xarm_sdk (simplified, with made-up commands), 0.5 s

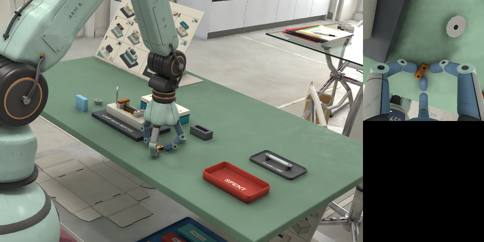R 416 24 -20, 0 0 -100, 0 -100 0, 29, tips 0 -24 132, 19 11 132, -19 11 132. Base. Camera -503 -867 629, 68 61 -40, 70 -71 10
arm.set_servo_cartesian([416.4, 23.9, -19.7, 179.9, -0.2, -0.3])
arm.set_gripper_position(175)
arm.move_thumb(0.0, -23.5, 132.2)
arm.move_index(18.8, 11.3, 132.2)
arm.move_middle(-19.3, 11.5, 132.2)
base.move(0.0, 0.0, 0.0)

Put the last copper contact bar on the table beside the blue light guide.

arm.set_servo_cartesian([417.5, 30.0, 22.8, 179.9, -0.2, 11.2])
arm.set_gripper_position(206)
arm.move_thumb(0.0, -25.3, 132.0)
arm.move_index(21.6, 12.6, 132.3)
arm.move_middle(-22.1, 12.8, 132.3)
base.move(0.0, -0.2, 0.0)
